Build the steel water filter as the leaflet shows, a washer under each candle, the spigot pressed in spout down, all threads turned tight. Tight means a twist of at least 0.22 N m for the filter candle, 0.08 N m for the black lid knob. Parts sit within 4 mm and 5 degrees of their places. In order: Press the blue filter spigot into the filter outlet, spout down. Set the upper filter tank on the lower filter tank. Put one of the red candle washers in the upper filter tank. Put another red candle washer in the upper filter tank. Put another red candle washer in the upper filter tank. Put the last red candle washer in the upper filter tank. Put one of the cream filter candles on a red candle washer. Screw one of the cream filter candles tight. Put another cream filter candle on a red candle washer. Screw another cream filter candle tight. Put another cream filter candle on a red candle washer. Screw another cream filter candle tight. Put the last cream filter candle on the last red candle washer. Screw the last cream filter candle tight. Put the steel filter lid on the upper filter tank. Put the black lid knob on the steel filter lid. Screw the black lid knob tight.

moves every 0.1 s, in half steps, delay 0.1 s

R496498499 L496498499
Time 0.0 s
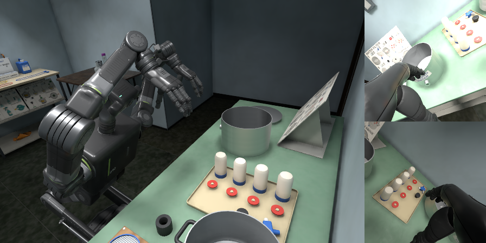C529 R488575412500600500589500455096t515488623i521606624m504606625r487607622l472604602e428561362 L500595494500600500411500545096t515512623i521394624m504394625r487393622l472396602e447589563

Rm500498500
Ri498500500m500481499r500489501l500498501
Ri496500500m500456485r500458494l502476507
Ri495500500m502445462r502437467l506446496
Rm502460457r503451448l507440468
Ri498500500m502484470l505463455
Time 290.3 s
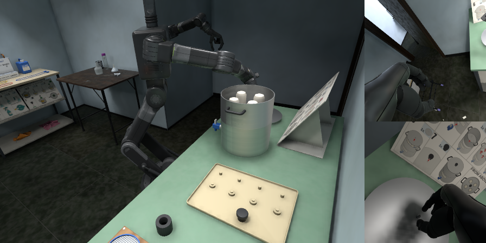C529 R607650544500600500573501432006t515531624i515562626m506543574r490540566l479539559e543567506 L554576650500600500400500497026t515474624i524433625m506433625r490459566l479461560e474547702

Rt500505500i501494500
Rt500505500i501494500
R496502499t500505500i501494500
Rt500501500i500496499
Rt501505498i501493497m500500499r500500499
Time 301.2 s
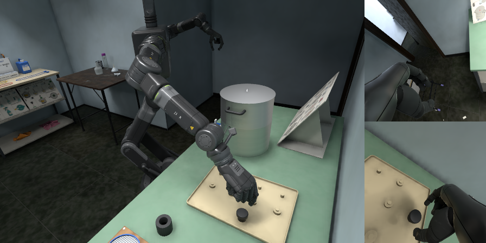C529 R538639370499600501575501434035t515512624i515581625m507544574r490540566l479539560e470548427 L554576649500600500400500497026t515474624i524433625m506433625r490459566l479461560e474547702

R503502492
hold
hold
hold
hold
hold
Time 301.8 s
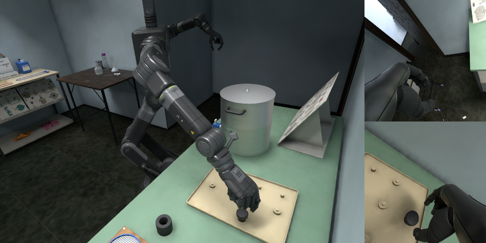C529 R538640368500600500575500434035t515512624i515581625m507544574r490540566l479539560e473548427 L554576649500600500400500497026t515474624i524433625m506433625r490459566l479461560e474547702

R505498505
hold
R503498505
hold
hold
hold
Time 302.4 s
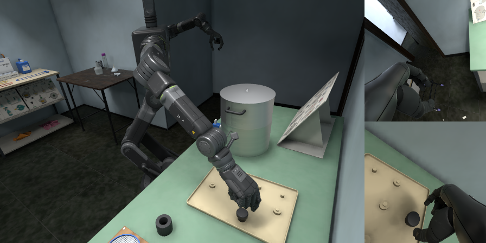C529 R538640369500600500575500434035t515512624i515581625m507544574r490540566l479539560e473548427 L554576649500600500400500497026t515474624i524433625m506433625r490459566l479461560e474547702

hold
hold
hold
hold
Re494504499
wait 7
Re502498502
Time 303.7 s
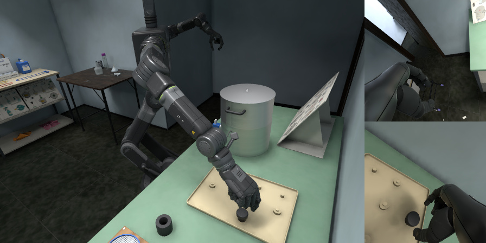C529 R538640369500600500575500434035t515512624i515581625m507544574r490540566l479539560e472549427 L554576649500600500400500497026t515474624i524433625m506433625r490459566l479461560e474548702

Re500498502
R502496502e500498502
Re500500502
Re500500502
Re500500502
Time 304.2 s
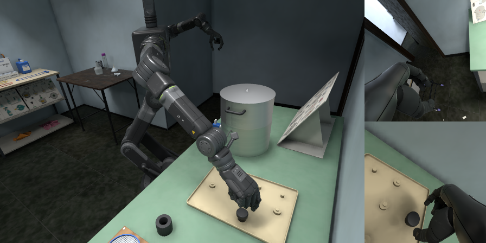C529 R539640369500600500575501434035t515512624i515581625m507544574r490540566l479539560e472548427 L554576649500600500400500497026t515474624i524433625m506433625r490459566l479461560e474547702

Re498500502
Re498500502
Re500500502
Re500500502
Re500500502
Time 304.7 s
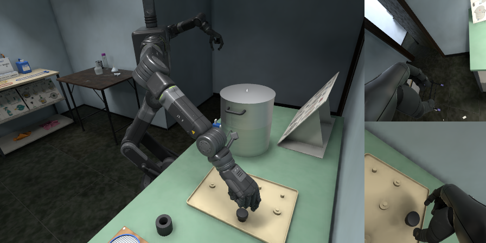C529 R538640369500600500575501434035t515512624i515581625m507544574r490540566l479539560e472548427 L554576649500600500400500497026t515474624i524433625m506433625r490459566l479461560e474547702

Re500502502
Re500500502
Re500500502
Re478524501
Re474530500
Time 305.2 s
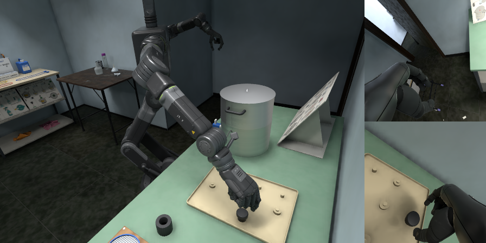C529 R539640369500600500575500434035t515512624i515581625m507544574r490540566l479539560e472548427 L554576649500600500400500497026t515474624i524433625m506433625r490459566l479461560e474547702

Re472534500
Re472534500
Re472534500
Re472534500
Re472534500
Re472534500
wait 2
R500518502
R500538502
R500546500498500500500
R500540500t500504500i500497500
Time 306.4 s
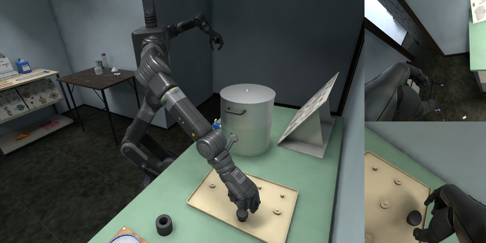C529 R538645369500600500575500434035t515512624i515581625m507544574r490540566l479539560e477551428 L554576649500600500400500497026t515474624i524433625m506433625r490459566l479461560e474547702

R500532500t500506500i500495500
R500526502t500506500i500495500
R500516502t500504500i500495500
Rt500504500i500495500
Ri500496500e492508499
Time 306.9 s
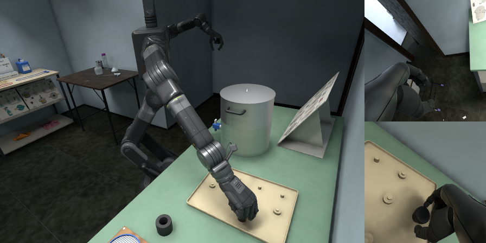C529 R538652369500600500575500434026t515518624i515574625m507544574r490540566l479539560e480555429 L554576649500600500400500497026t515474624i524433625m506433625r490459566l479461560e474547702

R502498502t500504500i500496500
Rt500504500i500496500
Rt500504500i500501500
Rt500504499i500496499r500500499
Rt500508498i501491498m500500498r500500497l500501498
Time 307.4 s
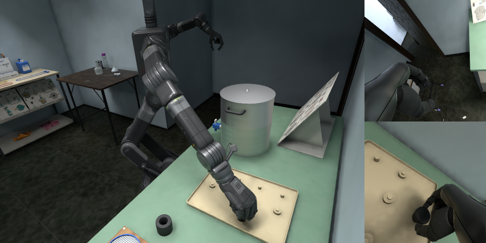C529 R538653369500600500575500434021t515522625i515572625m507544574r490540566l479539560e479556429 L554576649500600500400500497026t515474624i524433625m506433625r490459566l479461560e474547702

Rt501511497i502486497m500500497l501500497
Rm500500497r500500497l501501497
Rt501512498m500500497r500500497l501501498
R501484504500496500500m500500497r500500497l500500498
R503462509500492500500m500500497r500500497l500500498
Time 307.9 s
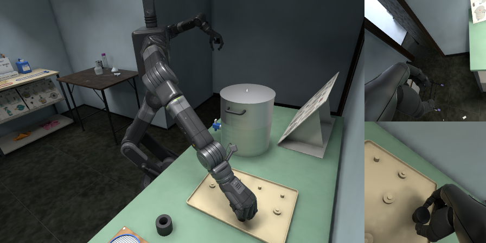C529 R538652369500600500575500434019t515523624i516570625m507544570r490540562l479540556e478555429 L554576649500600500400500497026t515474624i524433625m506433625r490459566l479461560e474547702

R505438521500480500500
R508426540500464500500m500500497r500501497l500501498
R514422555500448500500
R518422568500438500500m500500497r500501498l500501498
R521422576502430500500
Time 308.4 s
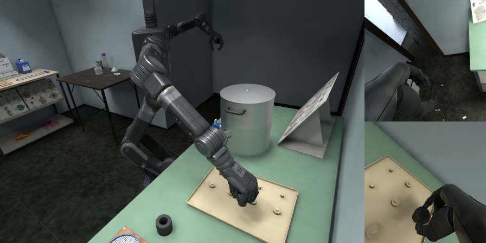C529 R540637377500600499591500457019t515523624i516570625m507544565r490541558l478541553e466546427 L554576649500600500400500497026t515474624i524433625m506433625r490459566l479461560e474547702

R520422578502428500500m500501498r500501499l500501498
R523422576502426500500
R523424576502426500500
R522424578502426500500r499501499
R520426578502426500500
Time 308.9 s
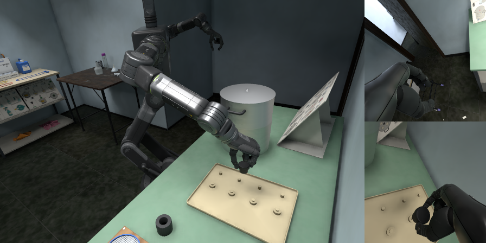C529 R545619395500600499598500518020t515523624i516570625m507545563r490542557l478542551e461544427 L554576649500600500400500497026t515474624i524433625m506433625r490459566l479461560e474547702

R520424578502426500500
R523426576502426500500
R522426578502426500500
R523426576502428502500
R522426578502426502500
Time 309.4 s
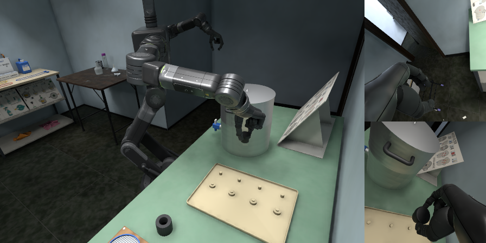C529 R549601414500600499569500572020t515523624i516570625m507545563r490543556l478542551e468545427 L554576649500600500400500497026t515474624i524433625m506433625r490459566l479461560e474547702

R522426578502426500500
R520428578502426500500
R520432578502426502500
R522440578502428502500e578490516
R522450578502428502500e576486520
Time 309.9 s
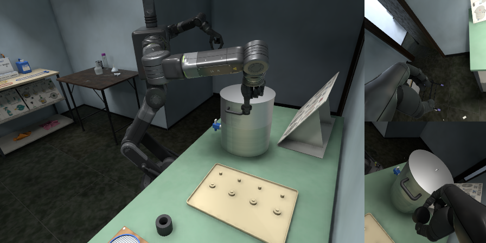C529 R554583432500600499514501599020t515523624i516570625m507545563r490543556l478542551e485544430 L554576650500600500400500497026t515474624i524433625m506433625r490459566l479461560e474547702

R520460578500426502500e576488522
R519472576500426502500t502512497e575492526
R519480576502428500500e568474531 Le500502502
R519486574502432500500e562452532
R518488569500434500500e557438535
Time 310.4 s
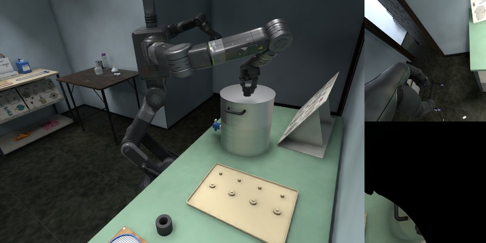C529 R559576451500600500453500588020t516523624i516570625m507545563r490543556l478542551e502538436 L554576650500600500400500497026t515474624i524433625m506433625r490459566l479461560e474547702

R517490571500432500500e554430543
R517492571500430500500e553434549
R517494571500430502500e556438557
R515494571500432502500e554446559
R514494565500438500500e544454555
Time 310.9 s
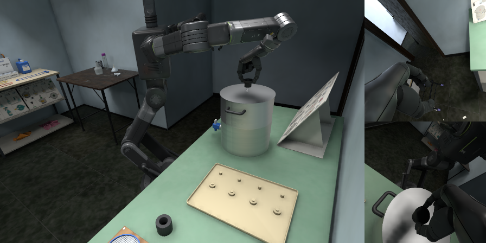C529 R564574469500600500411500546020t516523624i516570625m507545563r490543556l478542551e515522449 L554576650500600500400500497026t515474624i524433625m506433625r490459566l479461560e474547702

R511496548500452500500e532468543
R504498527500474500500e518484525
hold
R498498498
hold
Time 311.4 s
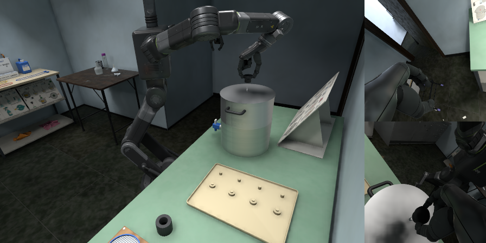C529 R566574477500600499402500520020t516523624i516570625m507545563r490543556l478542551e520518455 L554576650500600500400500497026t515474624i524433625m506433625r490459566l479461560e474547702

R498500498
R498514500
R498530500
R498536500
R498530498
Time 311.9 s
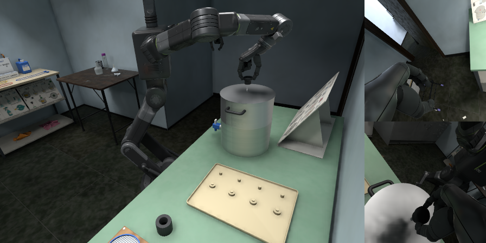C529 R566578477500600499402500520020t516523624i516570625m507545563r490543556l478542551e520521454 L554576650500600500400500497026t515474624i524433625m506433625r490459566l479461560e474547702

R498524498
R498522500
R498514500
R498506500
hold
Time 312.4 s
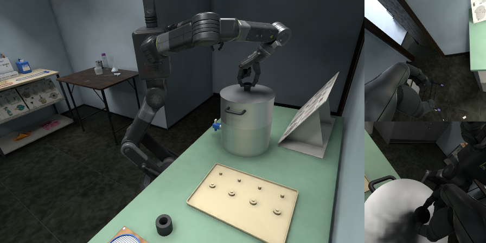C529 R566583477500600499402500520020t516523624i516570625m507545563r490543556l478542551e521523453 L554576650500600500400500497026t515474624i524433625m506433625r490459566l479461560e474547702

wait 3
R496498497
hold
R496500497
hold
hold
R498500498500546500500e484500485
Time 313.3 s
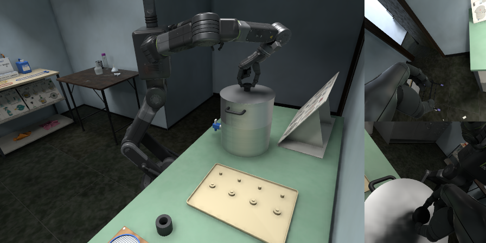C529 R566583477500600499402500520020t516523624i516570625m507545563r490543556l478542551e520523453 L554576650500600500400500497026t515474624i524433625m506433625r490459566l479461560e474547702

R498500498500592498500
R499500496500618498500e446526443
R499500496502620500500e427542432
R499500496502622500500
R499500496500622500500
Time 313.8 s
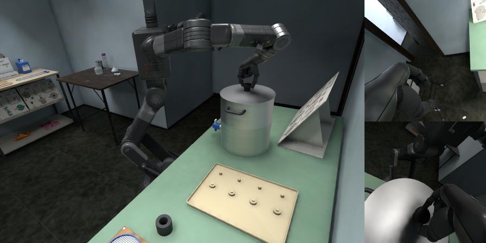C529 R566583477500600499447500585020t515523624i516570625m507545563r490543556l478542551e507529440 L554576650500600500400500497026t515474624i524433625m506433625r490459566l479461560e473547702

R498498498500622498500
R498500498500622498500
R498500498500616498500
R498500498500610498500
R498500498500604498500
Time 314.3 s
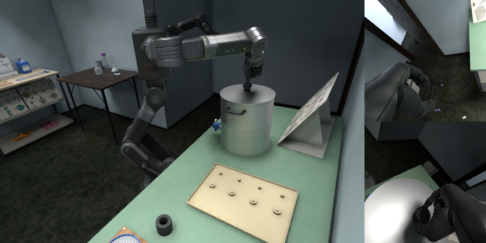C529 R566583476499600499544501590019t515523624i516570625m507545563r490543556l478542551e483537430 L554576650500600500400500497026t515474624i524433625m506433625r490459566l479461560e473547702

R498500500500598498500
R498500500500594498500
R498500500500594498500
R498500500500594500500
R498500500500596500500
